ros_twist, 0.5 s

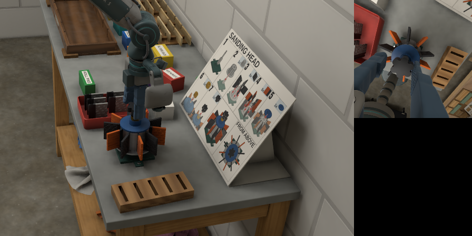R 655 -68 146, 0 0 -100, 13 -99 0, 60. Camera 292 -1296 993, 30 78 -55, 95 -31 8

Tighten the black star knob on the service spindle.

twist: {linear: {x: 0.034, y: 0.004, z: 0.000}, angular: {x: 0.00, y: 0.00, z: 1.32}}
gripper: {position: 0.060}
